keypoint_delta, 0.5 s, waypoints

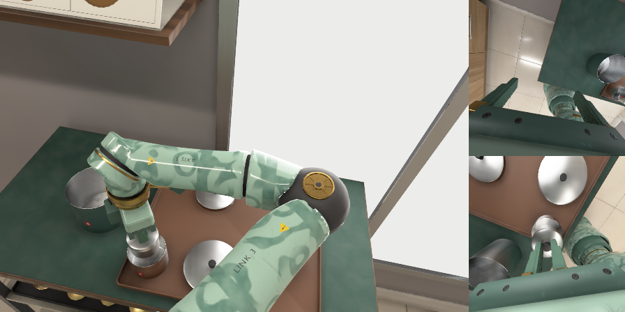R -150 575 333, 0 100 0, 44 0 -90, 16. L -568 406 447, 0 100 0, 99 0 -11, 110. Base. Camera 712, 4 72 69, 100 -6 0

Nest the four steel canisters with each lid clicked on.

R502526499504500486490500515 L500500500 B500500501
